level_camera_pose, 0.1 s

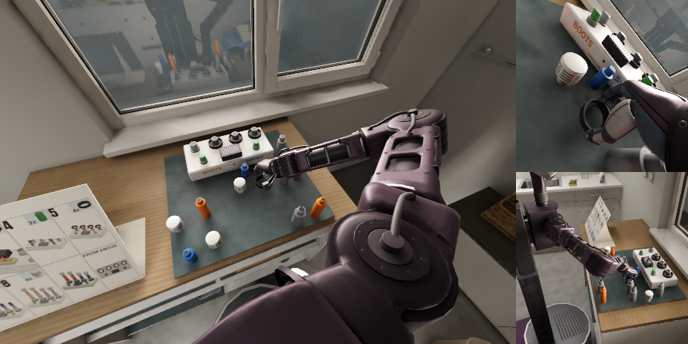R 22 554 389, 0 100 0, -60 0 80, 52, tips 13 8 104, 20 73 106, 5 72 105, -8 33 50, -17 33 45. Base. Head -37 51. Camera 593, 0 79 61, 100 0 0
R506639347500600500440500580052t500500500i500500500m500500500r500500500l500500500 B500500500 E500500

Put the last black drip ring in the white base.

R503627348500600500440500580037t501512499i499494500m500493499r499500499l500501499
